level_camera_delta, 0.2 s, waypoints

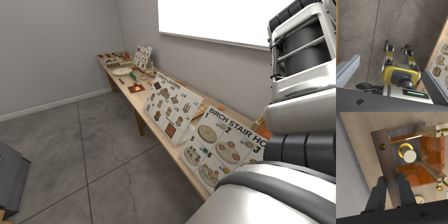R 538 305 375, 0 100 0, -82 0 -57, 21. L -277 -43 45, 0 100 0, 82 0 57, 110. Base. Head -35 40. Camera 1372, 0 64 77, 100 0 0

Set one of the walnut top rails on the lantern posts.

R502505504501500500479 L500500500
